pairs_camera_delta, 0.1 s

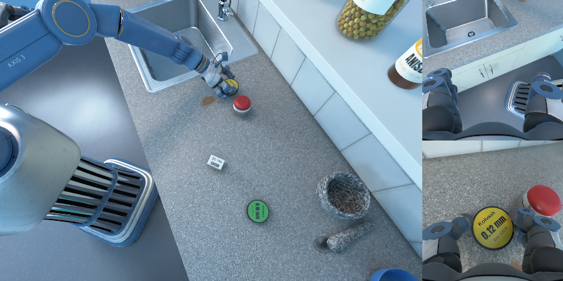R 69 -217 771, 78 37 50, -9 87 -49, 56, tips 0 -41 116, 15 33 117, -16 43 118. L -619 -377 694, 76 20 62, 7 92 -39, 115, tips 0 72 116, 15 -71 117, -15 -71 117. Camera 674, -3 -38 -92

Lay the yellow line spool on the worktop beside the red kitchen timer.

R: position x=+0 y=+0 z=+2 rotation rx=-0.1 ry=+0.1 rz=+0.1 grip=-15 thumb thumb_x=+0 thumb_y=+6 thumb_z=-1 index index_x=+0 index_y=+0 index_z=+0 middle middle_x=+2 middle_y=-11 middle_z=-2 | L: position x=+0 y=+0 z=+0
